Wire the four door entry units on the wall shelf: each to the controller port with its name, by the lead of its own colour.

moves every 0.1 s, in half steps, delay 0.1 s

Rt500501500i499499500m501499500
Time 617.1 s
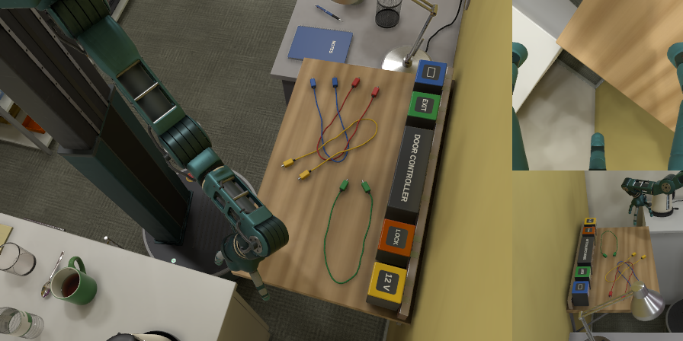C562 R453778327500600500599500487148t500416653i573542653m427542653e429707374

Rt500502500i495497501m505497501
Rt500521506i484491505m516491505
Rt500523506i484491504m516491504
Rt500523505i484491503m516491503
Rt500527501i484491502m516491502
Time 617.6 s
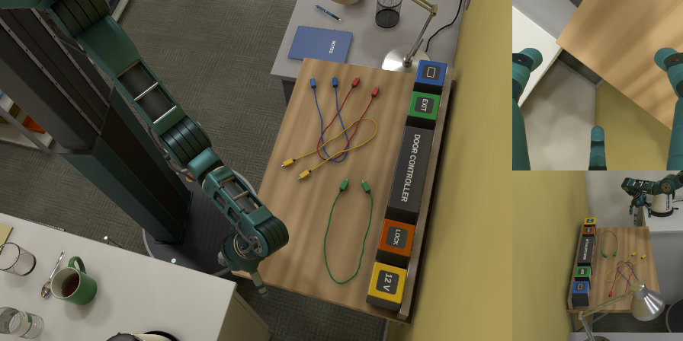C562 R453778327500600500599500487120t500433658i560535656m440535656e429707374

Rt500530497i484491501m516491501
Rt500530495i487492500m513492500
Rt500528491i491495499m509495499
Rt500527488i493496498m507496498
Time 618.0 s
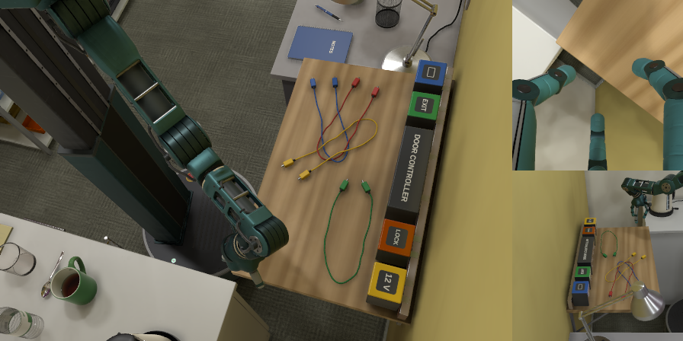C562 R453778327500600500599500487062t500473655i540523658m460523658e429707374

Rt500525486i495497498m505497498
Rt500523483i495497498m505497498
Rt500520483i495497498m505497498
Rt500516484i495497497m505497497
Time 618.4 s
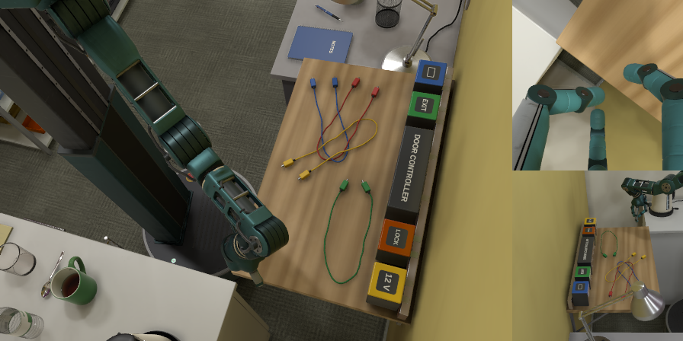C562 R453778327500600500599500487039t500507636i533519655m467519655e429707374

R505504507501496496500t500514487
R511512518504488487500t500512481
R515516530505480483500t500509488
R517516538506476479500t500504492
